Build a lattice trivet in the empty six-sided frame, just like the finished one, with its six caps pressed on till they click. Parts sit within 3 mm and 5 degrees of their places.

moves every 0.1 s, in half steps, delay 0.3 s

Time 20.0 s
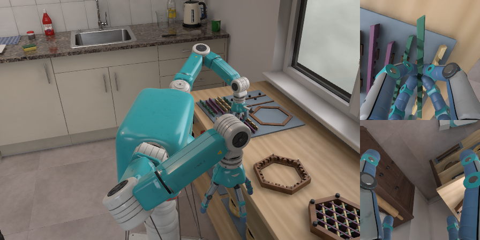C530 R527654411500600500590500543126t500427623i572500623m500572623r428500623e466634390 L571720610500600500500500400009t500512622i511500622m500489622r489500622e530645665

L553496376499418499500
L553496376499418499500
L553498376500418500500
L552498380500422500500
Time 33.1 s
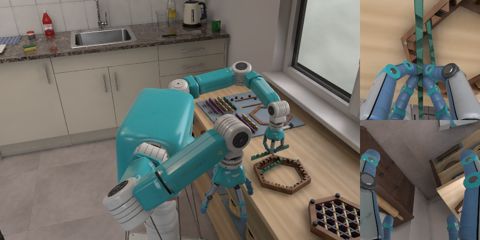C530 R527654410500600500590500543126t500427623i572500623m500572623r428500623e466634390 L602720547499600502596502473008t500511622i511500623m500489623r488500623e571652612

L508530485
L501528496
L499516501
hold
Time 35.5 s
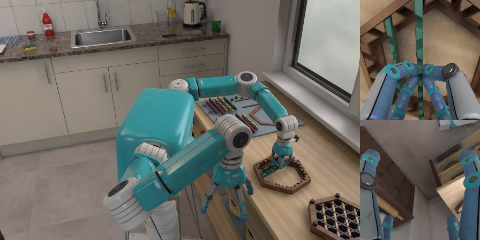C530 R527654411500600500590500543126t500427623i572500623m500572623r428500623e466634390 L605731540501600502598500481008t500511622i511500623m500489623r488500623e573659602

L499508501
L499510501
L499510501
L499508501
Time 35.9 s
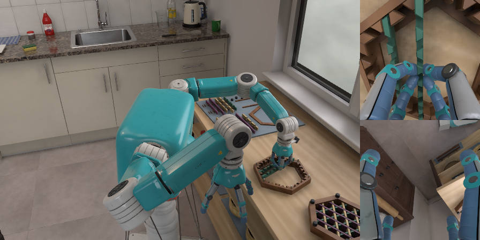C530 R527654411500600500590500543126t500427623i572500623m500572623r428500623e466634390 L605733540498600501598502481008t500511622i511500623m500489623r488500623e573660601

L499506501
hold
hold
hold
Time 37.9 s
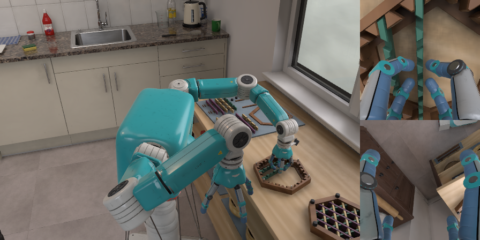C530 R527654411500600500590500543126t500427623i572500623m500572623r428500623e466634390 L605735540498600502598502481026t500520623i520500623m500480623r480500623e573662601

L486440528500490500500
L480456552500480500500
L473476572500472500500
L464492594500464500500
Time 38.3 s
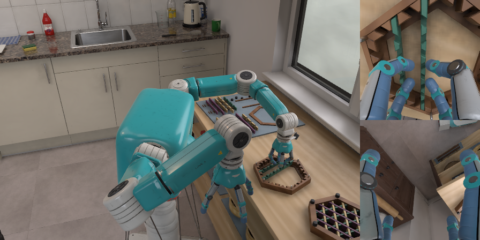C530 R527654411500600500590500543126t500427623i572500623m500572623r428500623e466634390 L604725543499600501599501485026t500520623i520500623m500480623r480500623e572656606

L456498608500458500500
L455498616500456500500
L455498618500454500500e443480605
L454498617500454500500e434480600
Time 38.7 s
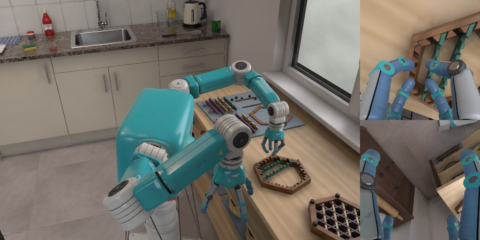C530 R527654411500600500590500543126t500427623i572500623m500572623r428500623e466634390 L596722562499600500599501511026t500520623i520500623m500480623r480500623e567651626

L454496617501454501500e427482593
L455498618501454501500
L455498618500456500500
L454498617500456500500
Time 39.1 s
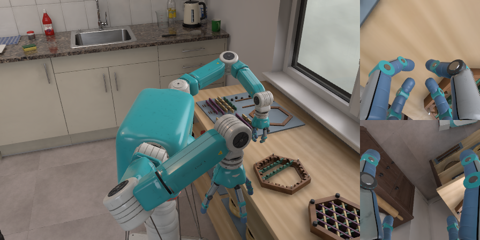C530 R527654411500600500590500543126t500427623i572500623m500572623r428500623e466634390 L587722588500600500590500544026t500520623i520500623m500480623r480500623e553647648

L455498616500456500500
L456498614500456500500
L457498610500458500500
L464498594500464500500
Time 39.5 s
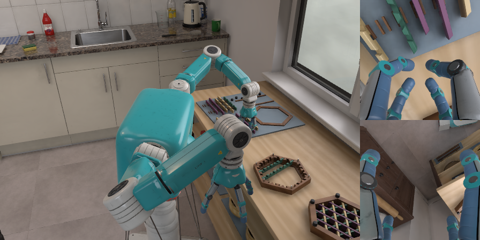C530 R527654411500600500590500543126t500427623i572500623m500572623r428500623e466634390 L577722613500600500570500571026t500520623i520500623m500480623r480500623e531645665

L470500575500470500500
L481506551501480501500
L490512529501488501500
L495514512
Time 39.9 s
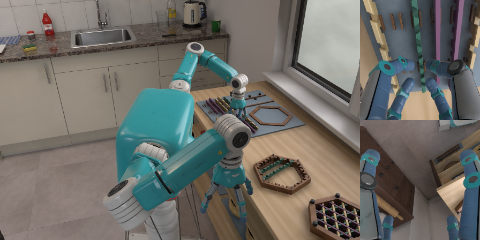C530 R527654411500600500590500543126t500427623i572500623m500572623r428500623e466634390 L569723634500600499548500588026t500520623i520500623m500480623r480500623e512644672

L497512503
L500506500
hold
hold
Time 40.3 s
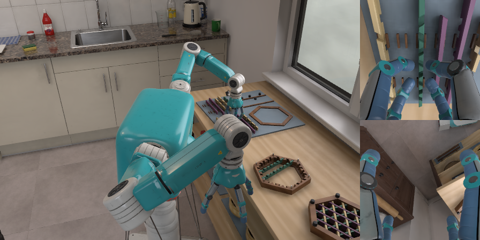C530 R527654411500600500590500543126t500427623i572500623m500572623r428500623e466634390 L567726638500600500543500590026t500520623i520500623m500480623r480500623e510644672

hold
L500506500
L503516500
L503522500
L500524500
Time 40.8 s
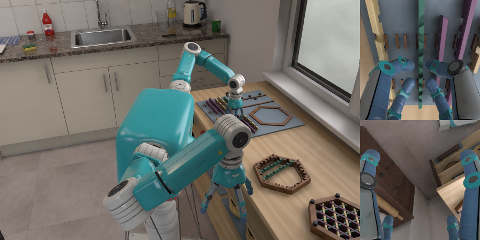C530 R527654411500600500590500543126t500427623i572500623m500572623r428500623e466634390 L568726638500600500543500590026t500520623i520500623m500480623r480500623e511644672

L499522501
L499516501t500495500i496500500m500504500r503500500
L499508499i495500500r504500500
L499502499t500494500i495500500m500505500
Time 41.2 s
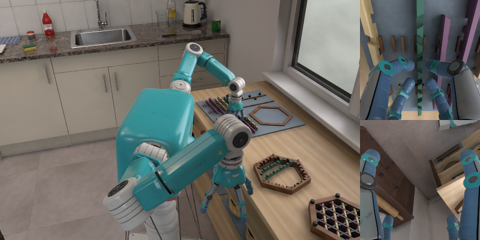C530 R527654411500600500590500543126t500427623i572500623m500572623r428500623e466634390 L568732638500600500543500590026t500520623i520500623m500480623r480500623e513645672

L500500500t500495500i494500500m500505500r504500500
Lt500495500i494500500m500505500r504500500
Lt500499499i498500499m500505500r504500500
Lt500500499i500500499m500500499r505500500
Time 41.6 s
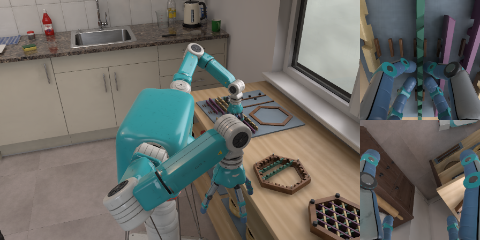C530 R527654411500600500590500543126t500427623i572500623m500572623r428500623e466634390 L568734638500600500543500590016t500514623i515500623m500484623r483500623e514646672

Lm500500499r505500500
Lt500495498i493500497m500506497r504500498
L497494500t500490496i485500493m500514494r510500494
L499480499t500486493i479500489m500520490r516500490
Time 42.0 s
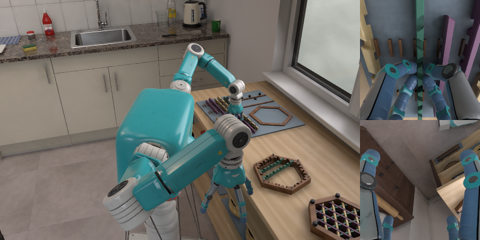C530 R527654411500600500590500543126t500427623i572500623m500572623r428500623e466634390 L568734638500600500543500590014t500513623i514500624m500486623r487500624e514646672

L501460496500502500500r516500490
L506444481500506500500
L514438464500512500500
L524454441500522500500
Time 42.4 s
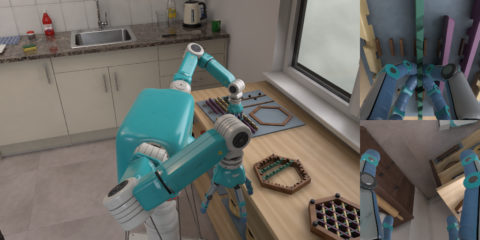C530 R527654411500600500590500543126t500427623i572500623m500572623r428500623e466634390 L568730637500600500544500590009t500511623i511500623m500489623r488500622e513645672

L533474416500530500500e568496478
L541490395500536500500e594498464
L548494384500542500500
L546498380500544500500
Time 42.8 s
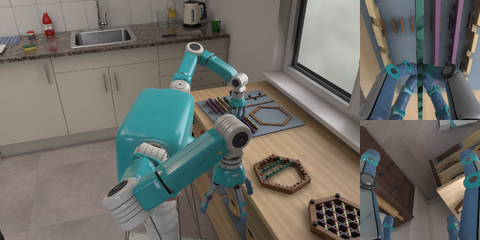C530 R527654411500600500590500543126t500427623i572500623m500572623r428500623e466634390 L573721625500600500557500582009t500511623i511500623m500489623r489500622e521644669

L546498380499542499500
L548496379499542499500
L548496379500542500500
L548498379500544500500e581510401
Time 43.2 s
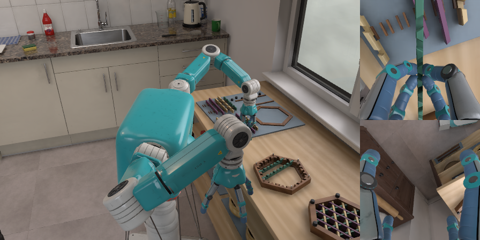C530 R527654411500600500590500543126t500427623i572500623m500572623r428500623e466634390 L582720602500600500578500563009t500511623i511500623m500489623r489500622e544645656

L546498380499544499500e570510396
L546496380499542499500e560514392
L548496379499542499500e552520385
L546496380499542499500e541518383
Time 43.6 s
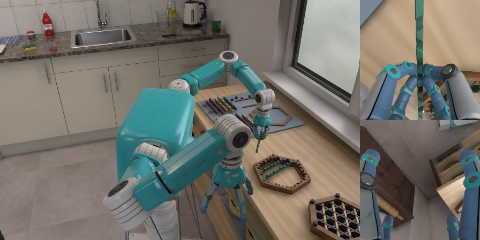C530 R527654411500600500590500543126t500427623i572500623m500572623r428500623e466635390 L594720573499600500595501531009t500511623i511500623m500489623r489500622e562648635

L545496384499542499500
L539498400499536499500
L531502418499530499500
L523512445500520497500
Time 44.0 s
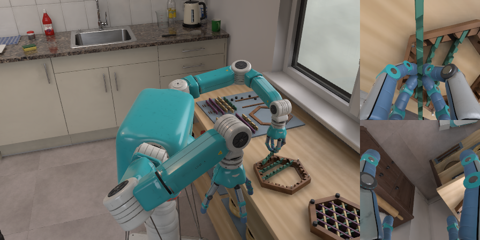C530 R527654411500600500590500543126t500427623i572500623m500572623r428500623e466634390 L604720549499600500600501503009t500511623i511500623m500489623r489500622e571652609

L514524467500512497500
L505530486
L500528497
L499514501
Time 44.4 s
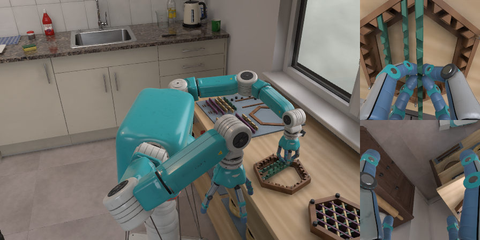C530 R527654410500600500590500543126t500427623i572500623m500572623r428500623e466634390 L610723533499600500599501483009t500511623i511500623m500489623r489500622e573657593

L499502501
hold
hold
L500502500504502496500i482501490m501517490r516501490
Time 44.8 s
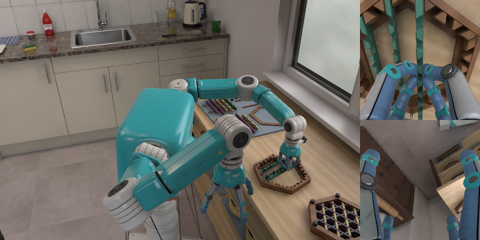C530 R527654411500600500590500543126t500427623i572500623m500572623r428500623e466634390 L610728532500600500598500482009t500511623i511500623m500489623r489500622e573659593

L501508501508502494500
L500508500
L499506501i482501489m501517490r516501490
L499506501i482501489m501517490r516501490
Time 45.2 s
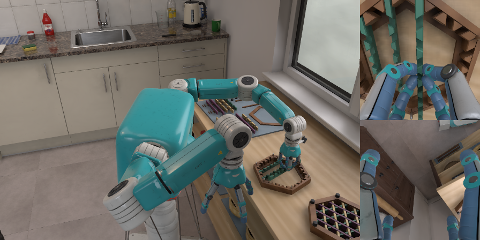C530 R527654411500600500590500543126t500427623i572500623m500572623r428500623e466634390 L611728533502600502598499482009t500511623i511500623m500489623r489500622e573659592

L497504500i482501489m501517490r516501490
Li482501489m501517490r516501490
L496500499i482501489m501517490r516501490
L496502499499500501500i482501490m501517490r516501490
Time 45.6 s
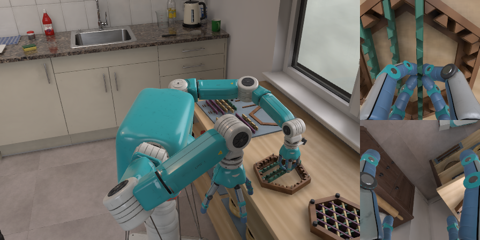C530 R527654411500600500590500543126t500427623i572500623m500572623r428500623e466634390 L611730533502600503598498482009t500511623i511500623m500489623r489500622e573660591

L499504499497500503500i482501490m501517490r516501490
L500506500i482501490m502517490r516501490
L500510503499500501500i482501489m502517490r516501490
L500510503i482501489m502517490r516501490
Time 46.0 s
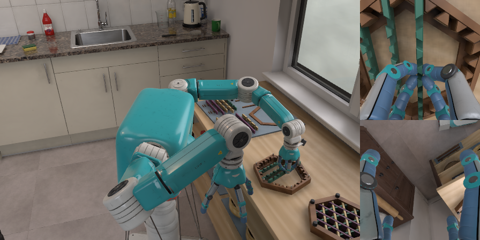C530 R527654411500600500590500543126t500427623i572500623m500572623r428500623e466634390 L610732532501600502598499482009t500511623i511500623m500489623r489500622e573661591

L500508500i482501489m502517490r516501490
L499506499i482501489m502517490r516501490
L497504500i482501489m502517490r516501490
L499502501i482501489m502517490r516501490
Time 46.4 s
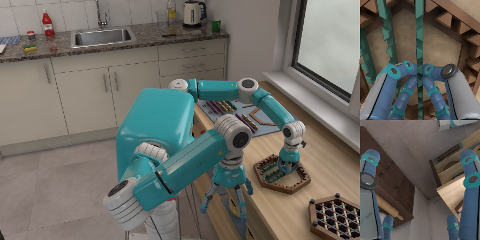C530 R527654411500600500590500543126t500427623i572500623m500572623r428500623e466634390 L611734533500600502598500482009t500511623i511500623m500489623r489500622e573663591

Li482501489m502517490r516501490
Li482501490m502517491r516501490
Li482501490m502517491r516501490
Lt500491495i486501493m501513493r512501493
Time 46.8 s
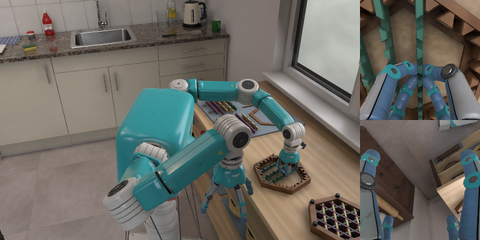C530 R527654411500600500590500543126t500427623i572500623m500572623r428500623e466634390 L611735533501600502598500482009t500511623i511500623m500489623r489500622e573663591

Lt500497499i495500498m501505498r504500498
Lt500501500i501500500m500499500r499500500
Lt500502500i502500500m500498500r498500500
Lt500503499i503500499m500497499r497500499
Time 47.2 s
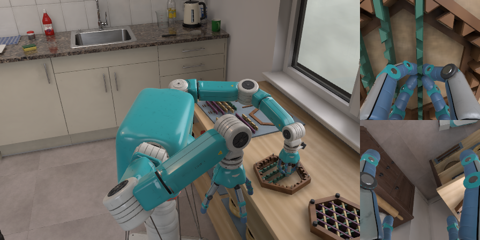C530 R527654411500600500590500543126t500427623i572500623m500572623r428500623e466634390 L611735533501600502598500482010t500511623i512500624m500488623r488500622e573663591

Lt500504499i504500499m500496499r496500499
Lt500506499i507500499m500494499r493500500
Lt500505500i505500500m500495500r494500501
Lt500503501r497500501
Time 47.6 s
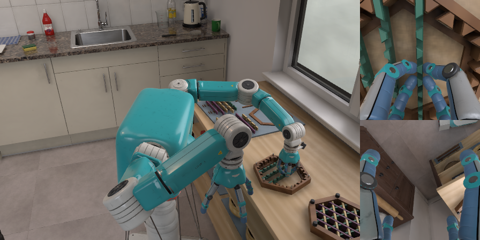C530 R527654411500600500590500543126t500427623i572500623m500572623r428500623e466634390 L611735533501600502598500482015t500514623i515500623m500486623r485500622e573663591

hold
hold
hold
L497476500
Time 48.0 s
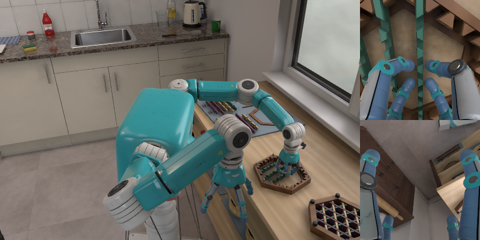C530 R527654411500600500590500543126t500427623i572500623m500572623r428500623e466634390 L611735533501600502598500482025t500520623i520500623m500481623r480500623e573663591

L497454503
L495440517500496500500
L491442537500492500500
L483458563500486500500
